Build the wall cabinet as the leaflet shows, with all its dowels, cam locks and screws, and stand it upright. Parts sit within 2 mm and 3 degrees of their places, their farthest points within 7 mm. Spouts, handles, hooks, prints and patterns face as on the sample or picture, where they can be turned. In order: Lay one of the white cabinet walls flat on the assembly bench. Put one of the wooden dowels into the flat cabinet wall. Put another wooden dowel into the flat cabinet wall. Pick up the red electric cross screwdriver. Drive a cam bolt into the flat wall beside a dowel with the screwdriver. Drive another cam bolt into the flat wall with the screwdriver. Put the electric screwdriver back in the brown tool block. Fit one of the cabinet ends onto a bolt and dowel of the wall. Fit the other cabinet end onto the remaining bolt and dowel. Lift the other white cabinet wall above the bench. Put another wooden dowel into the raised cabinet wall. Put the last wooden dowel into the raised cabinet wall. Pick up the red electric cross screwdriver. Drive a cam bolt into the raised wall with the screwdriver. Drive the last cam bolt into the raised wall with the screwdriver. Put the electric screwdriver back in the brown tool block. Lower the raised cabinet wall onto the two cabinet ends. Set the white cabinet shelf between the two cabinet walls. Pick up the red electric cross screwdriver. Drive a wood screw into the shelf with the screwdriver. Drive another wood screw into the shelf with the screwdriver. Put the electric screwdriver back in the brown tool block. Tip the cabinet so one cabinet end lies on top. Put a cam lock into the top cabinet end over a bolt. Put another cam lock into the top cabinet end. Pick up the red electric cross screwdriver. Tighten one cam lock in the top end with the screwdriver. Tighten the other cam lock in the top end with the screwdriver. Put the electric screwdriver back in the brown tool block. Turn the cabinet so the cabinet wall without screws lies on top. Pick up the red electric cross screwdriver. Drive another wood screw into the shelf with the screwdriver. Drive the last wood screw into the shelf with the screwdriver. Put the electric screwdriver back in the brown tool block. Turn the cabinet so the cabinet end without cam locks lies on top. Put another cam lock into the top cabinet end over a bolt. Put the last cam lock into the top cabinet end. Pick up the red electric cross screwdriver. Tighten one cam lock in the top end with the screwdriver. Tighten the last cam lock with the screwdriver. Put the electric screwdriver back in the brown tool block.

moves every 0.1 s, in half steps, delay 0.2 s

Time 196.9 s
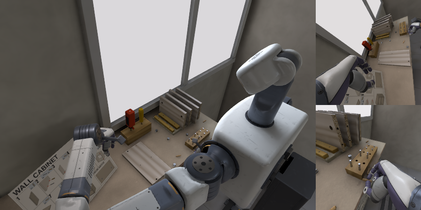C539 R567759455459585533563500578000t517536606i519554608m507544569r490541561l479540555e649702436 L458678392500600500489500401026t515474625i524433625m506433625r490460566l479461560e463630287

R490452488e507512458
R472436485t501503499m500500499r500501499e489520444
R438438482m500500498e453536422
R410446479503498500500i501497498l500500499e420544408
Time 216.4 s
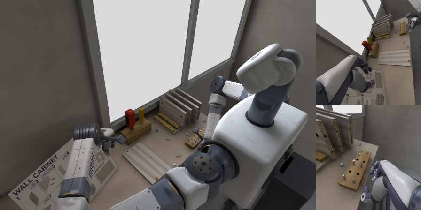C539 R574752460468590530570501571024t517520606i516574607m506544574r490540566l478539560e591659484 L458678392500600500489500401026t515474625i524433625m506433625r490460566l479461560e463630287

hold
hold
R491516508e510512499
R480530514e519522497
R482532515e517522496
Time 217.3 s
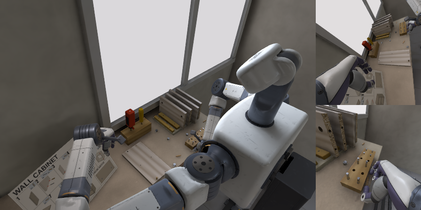C539 R571757463468590531569500572024t517520606i516574607m506544574r490540566l478539560e593663483 L458678392500600500489500401026t515474625i524433625m506433625r490460566l479461560e463629287

R500504500
hold
hold
Rt500505501i500495501
hold
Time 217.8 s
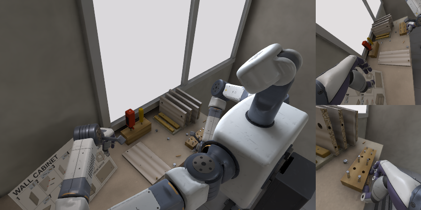C539 R570759463468590531569500573024t517520606i517574607m506544574r490540566l478539560e593664482 L458678392500600500489500401026t515474625i524433625m506433625r490460566l479461560e463629287

hold
Ri501495500
Ri501495500
Rt499498500i501495500
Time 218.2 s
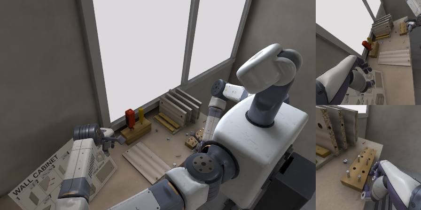C539 R570759462468590531569500573017t518524607i517569608m506544574r490540566l478539560e593664482 L458678391500600500489500401026t515474625i524433625m506433625r490460566l479461560e463629287

Rt499499500i500499500
Rt499502499i500498499m500500498r500500499l501500499
Rt499504499m500500497r500500497l501500497
Rt500505499i501497499m500500497
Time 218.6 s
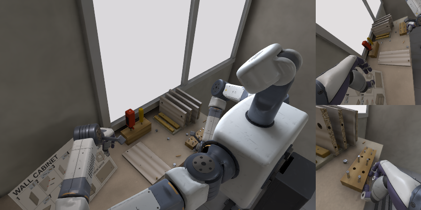C539 R570759463468590530569500572016t518523606i518565608m506544574r490540566l478539560e593664482 L458678392500600500489500401026t515474625i524433625m506433625r490460566l479461560e463630287

Ri501496499m500500497r500500497l501500497
Ri501495498m500500497r500500497l500500498
Rt500504499m500500497l500500498
Ri500494498m500500497r500500497l500501498
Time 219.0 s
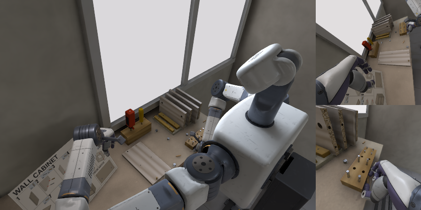C539 R570759462468590531569500572014t518526606i518566608m507544570r490540563l479539556e593664482 L458678391500600500489500401026t515474625i524433625m506433625r490460566l479461560e463630287

hold
Rt499503499m500500497r500501497l501501498
hold
Rm500500497r500501498l500501498
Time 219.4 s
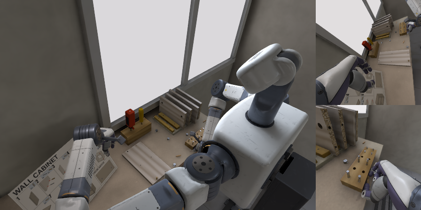C539 R570759463468590531569500572013t518527606i517566608m507544567r490540559l479540554e593664482 L458678392500600500489500401026t515474625i524433625m506433625r490460566l479461560e463629287

hold
hold
Rm500501499r500501499l500501499
hold
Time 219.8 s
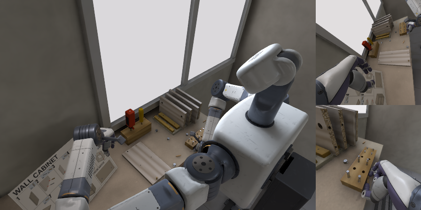C539 R570759463468590531569500572013t518527606i517566608m507544564r490541557l479541552e593664482 L458678392500600500489500401026t515474625i524433625m506433625r490460566l479461560e463629287

hold
Rr499501499
hold
hold
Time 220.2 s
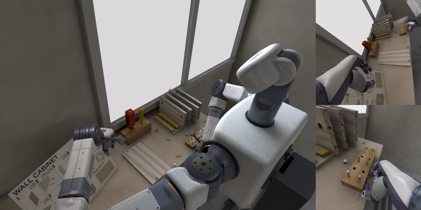C539 R570759463468590531569500572013t518527606i517566608m507545563r490542556l478542551e593664482 L458678392500600500489500401026t515474625i524433625m506433625r490460566l479461560e463629287

hold
hold
hold
hold
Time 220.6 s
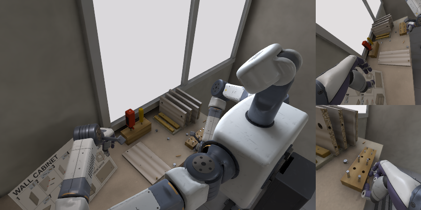C539 R570759463468590531569500572013t518527606i517566608m507545563r490542556l478542551e593664482 L458678392500600500489500401026t515474625i524433625m506433625r490460566l479461560e463629287

R496496495
R488492486
R474488472t500501500i501495498
R461488460t500502500i500498500m500500501r500500501l500499501
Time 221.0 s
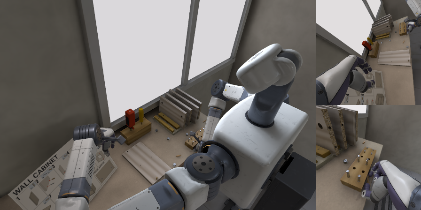C539 R570758462468590531569500572010t517528606i518563607m507545563r490542556l478542551e593664482 L458678392500600500489500401026t515474625i524433625m506433625r490460566l479461560e463630287

R444474442t500503500i500498500
R444470445t500504501i500497502m500499511r500498510l501497509
R466478466t500504501i500497502
Rt500504500i500496501
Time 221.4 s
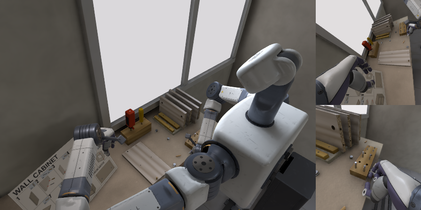C539 R561754453468590530569500573005t517531606i518559606m507545564r490542557l478541552e586666479 L458678392500600500489500401026t515474625i524433625m506433625r490460566l479461560e463630287

Rt500504500i501495500
R501500502t500503500i501495500
Rt500503500
R504500502t500492500i498512500
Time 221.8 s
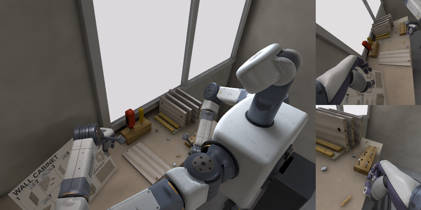C539 R559753451468590531569500572000t517536606i519554608m507544574r490540566l479539560e583666477 L458678392500600500489500401026t515474625i524433625m506433625r490460566l479461560e463629287

R519498510t499484500i497522499
R536498522t499485501
R551496530t499490501
R554496533t500496500
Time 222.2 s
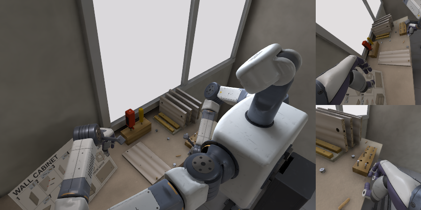C539 R561752452468590531569500573015t517526607i517568608m507544574r490540566l479539560e584666478 L458678391500600500489500401026t515474625i524433625m506433625r490460566l479461560e463629287

R543496527
R527498517
R514500507
hold
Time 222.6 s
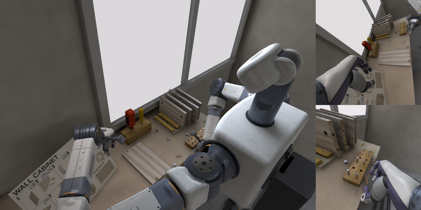C539 R570752457468590530569500573024t517520607i516574607m507544574r490540566l479539560e591663482 L458678392500600500489500401026t515474625i524433625m506433625r490460566l479461560e463629287

hold
hold
R498502494501514502500t500503499i500498500
R497502490504528502500t501510500i501491501
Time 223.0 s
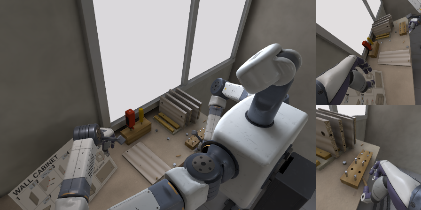C539 R571752458468590531569500572024t517520607i516574607m507544574r490540566l479539560e592662483 L458678392500600500489500401026t515474625i524433625m506433625r490460566l479461560e463629287

R496504485505538503500t500503499i500498499m500500499r500500499l500500499
R496504485507540505500t500502500i500497500m500499500r501500500
R496506485507540505500t499500500i501495500
R496504485507538505500t500501500i500496500m500500501r500500501
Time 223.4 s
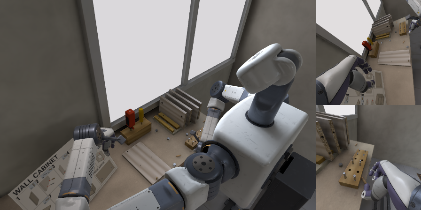C539 R571752456473588538581499558016t517526606i517569607m507544574r490541566l479539560e592666481 L458678392500600500489500401026t515474625i524433625m506433625r490460566l479461560e463629287

R496504485507538505500t501503500i501495500
R497504487505536503500t501504500i500498500l500500501
R498504491504524502500
Rt500499500
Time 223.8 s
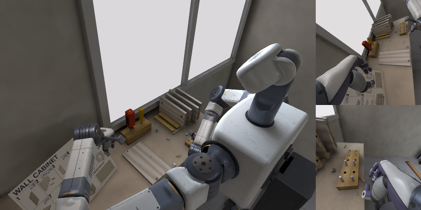C539 R571753454482586549594500535012t517527606i518564608m507544575r490540566l479539559e591671478 L458678392500600500489500401026t515474625i524433625m506433625r490460566l479461560e463629287

Rt500501499i501497499m500500498r500500498l501500499
Rt500502500i500499500m499500500r500500499l501500500
Rt500502499i500498499m500500499l500500499
R498504510t500501500i499501500m500500501r500500501l500500501
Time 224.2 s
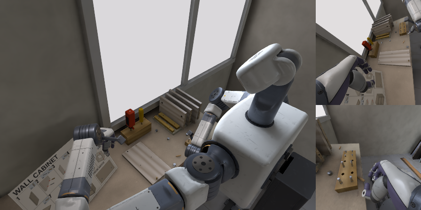C539 R570753453485585551596500528009t517529606i518562607m507544574r490540566l479539559e591673476 L458678392500600500489500401026t515474625i524433625m506433625r490460566l479461560e463629287

R496514527
R497520534500502500500i500501501
R497518528
R498516517l500500499
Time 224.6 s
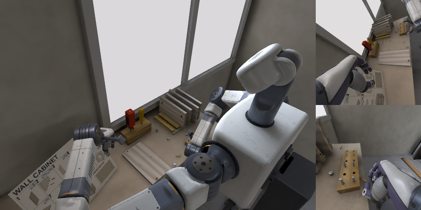C539 R570755456485585551596500528007t517531606i518563607m506544574r490540566l479539560e591673477 L458678392500600500489500401026t515474625i524433625m506433625r490460566l479461560e463629287

R499514508
R500512503
hold
R500504500t500500501
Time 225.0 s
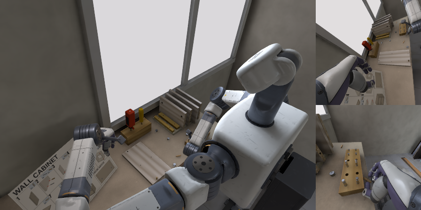C539 R570758459486585551596500527007t517531606i518563608m506544574r490540566l479539559e592673477 L458678392500600500489500401026t515474625i524433625m506433625r490460566l479461560e463629287

hold
hold
hold
Rt500505500i500495500
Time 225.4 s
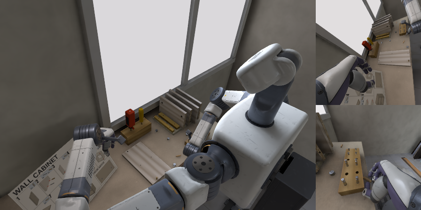C539 R570759459486585551596500527007t517531606i518563608m506544574r490540566l479539559e592673477 L458678392500600500489500401026t515474625i524433625m506433625r490460566l479461560e463629287

hold
Ri501495500
Ri501495500
Ri501495500
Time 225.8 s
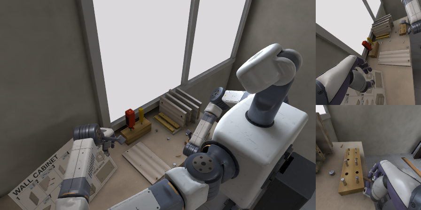C539 R570759459486585551596500527001t518535607i518559608m506544574r490540566l479539559e592673477 L458678392500600500489500401026t515474625i524433625m506433625r490460566l479461560e463629287

Rt500496500i500495500
Rt500498499i500499499
Rt500502499i500498498m500500498r500500498l500501499
Rm500500497r500500497l501500497
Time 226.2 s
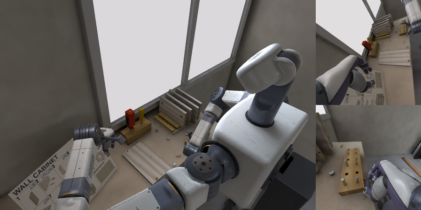C539 R570759459486585551596500527000t518534606i519554609m506544574r490540566l479539559e592673477 L458678392500600500489500401026t515474625i524433625m506433625r490460566l479461560e463629287

Rt500502499m500500497r500500497l501500497
Ri500498499m500500497r500500497l501500497
Rm500500497r500500497
Rt500502500m500500497r500501498l500501499
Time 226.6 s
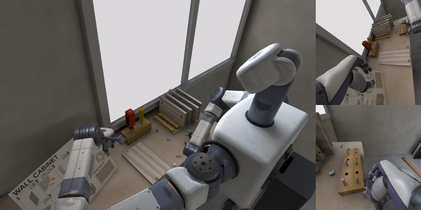C539 R570759459486585551596500527000t518535606i519554607m507544571r490540563l479539557e592673477 L458678392500600500489500401026t515474625i524433625m506433625r490460566l479461560e463629287

hold
hold
Ri500497499
R500498500
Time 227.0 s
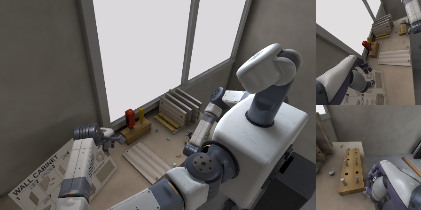C539 R570759459486585551596500527000t518536606i519554607m507544568r490541561l479540555e592673477 L458678392500600500489500401026t515474625i524433625m506433625r490460566l479461560e463629287

R500496497
R500496497
R500498497
hold
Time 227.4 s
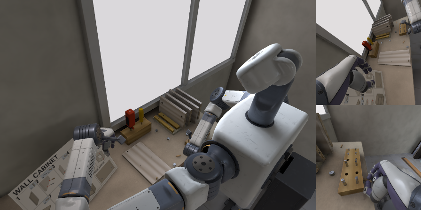C539 R570758459486585551596500527000t517536606i519554608m507544568r490541561l479540555e592673477 L458678392500600500489500401026t515474625i524433625m506433625r490460566l479461560e463629287

hold
R500488497
R499472496
R489450491
R476436484e474470509
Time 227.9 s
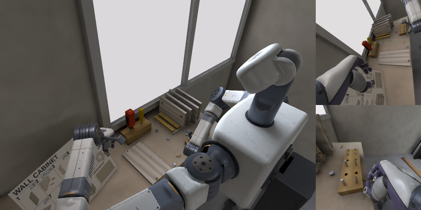C539 R570757458486585551596500527000t517536606i519554608m507544568r490541561l479540555e592673477 L458678392500600500489500401026t515474625i524433625m506433625r490460566l479461560e463630287

R450430477e436450501
R426432473e402434488
R404444476498502501500e398434478
R397458479495506504500e421456474
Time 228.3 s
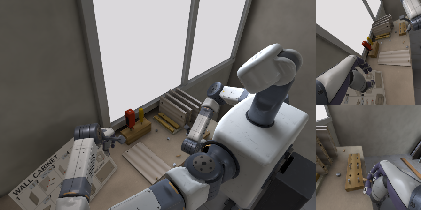C539 R564745455485585551596501527000t517536606i519554608m507544568r490541561l479540555e587667479 L458678392500600500489500401026t515474625i524433625m506433625r490460566l479461560e463630287

R409476487489514512500
R431488495481520518500
R447498502478524524500
R453502503476526525500i501497498r500500499l500500499
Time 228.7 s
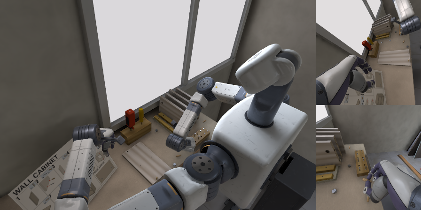C539 R545737451484587548598506521000t517536606i519554608m507544568r490541561l479540555e572657475 L457678391500600500489500401026t515474625i524433625m506433625r490460566l479461560e463630287

R453502500478526524500t501503499m500500499r500501498
R453502500477526522500t501502499
R452502501476524525500i500498499
R454502502476524525500
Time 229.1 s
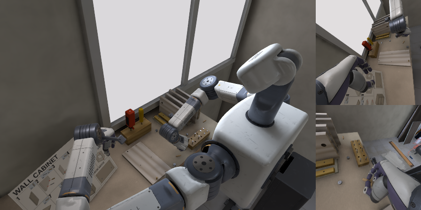C539 R535737451478590537597523501000t518536606i519554608m507544568r490542560l478540554e575657477 L458678392500600500489500401026t515474625i524433625m506433625r490460566l479461560e463630287

R454502502476526525500m500500501r500499501
R456504500475526523500e528520505
R454504502478526524500
R453504500478524524500
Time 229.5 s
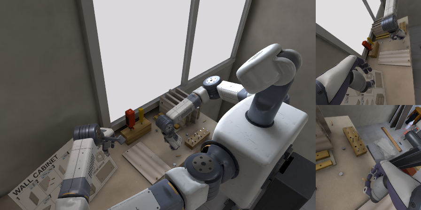C539 R526738451469591527591537480000t518535606i519554608m507544568r490541560l478540554e579658479 L458678392500600500489500401026t515474625i524433625m506433625r490460566l479461560e463630287

R453504500478524524500
R455504499476524525500
R456504500476526525500
R454502502476526525500
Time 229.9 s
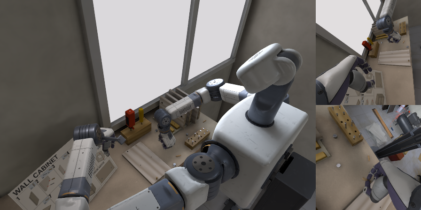C539 R516739450459589520579546459000t518535606i519554608m507544568r490541560l478540554e584662480 L458678392500600500489500401026t515474625i524433625m506433625r490460566l479461560e463629287

R453504500478526524500
R453504500478524524500
R455504499476524525500
R455504499476526525500
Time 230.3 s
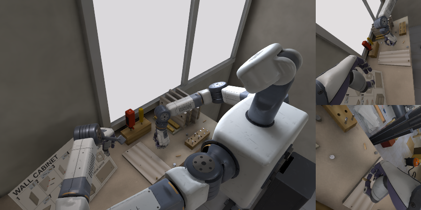C539 R506739450448584515562549439000t518535606i519554608m507544568r490541560l478540554e588665479 L458678392500600500489500401026t515474625i524433625m506433625r490460566l479461560e463629287

R455504499478526524500
R455506499478526524500
R453504497476524525500
R455504499476524525500
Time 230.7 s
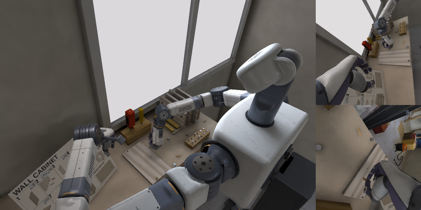C539 R497740450437577512542546422000t518535606i519554608m507544568r490541560l478540554e591671478 L458678392500600500489500401026t515474625i524433625m506433625r490460566l479461560e463629287

R455504499476526525500
R453506497478526524500
R453506497478526524500
R452504496478526524500t499501499m500500499
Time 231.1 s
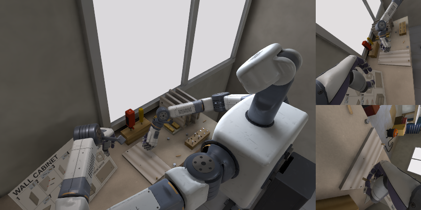C539 R487740450428568512520538410000t518535606i519554608m507544568r490541560l478540554e593677474 L458678392500600500489500401026t515474625i524433625m506433625r490460566l479461560e463629287

R453506497476526525500t499502499i500497498
R453506497478524524500i501497498r500501499
R455506496478524524500
R452504496478526524500
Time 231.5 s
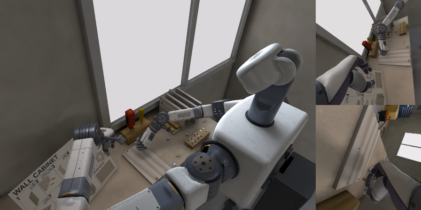C539 R478741449420558516498524403000t518535606i519553608m507544567r490541560l478540554e593684468 L458678392500600500489500401026t515474625i524433625m506433625r490460566l479461560e463629287

R453506497476526525500
R455510496478524524500
R469526497486518517500t500503499i500496498m500501499l500501499
R482538497492512509500m500501498r499500498
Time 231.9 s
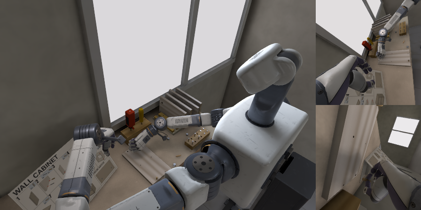C539 R468742449415548522479507402000t517535606i519553608m507544567r490542559l479540554e591692459 L458678392500600500489500401026t515474625i524433625m506433625r490460566l479461560e463629287

R493532501t500502499i500497498
R497514500498502501500i500498498m500500501r499500500
Rr500500501l501499501
Rr500500502
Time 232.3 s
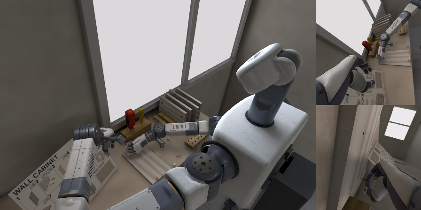C539 R464747449414544525472500404000t517535606i519553608m507545565r490542558l478541553e587697448 L458678392500600500489500401026t515474625i524433625m506433625r490460566l479461560e463629287

Rm500500501
R502504499
R503508497
R503510497e500502500
R502508499e498500501
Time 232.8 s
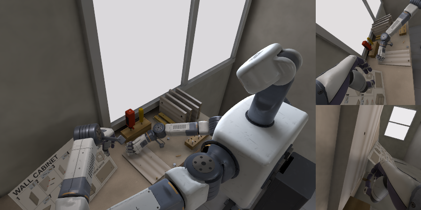C539 R465748449414544525472500404000t518535606i519554607m507544567r490542560l479540554e587697448 L458678392500600500489500401026t515474625i524433625m506433625r490460566l479461560e463629287

R500506500
R500502500
hold
hold
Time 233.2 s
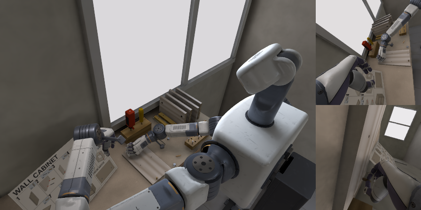C539 R465749448414544525472500404000t518535606i519554607m507544567r490542560l479540554e587698448 L458678392500600500489500401026t515474625i524433625m506433625r490460566l479461560e463629287

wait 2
R500502500
hold
R499502498
hold
R500502500
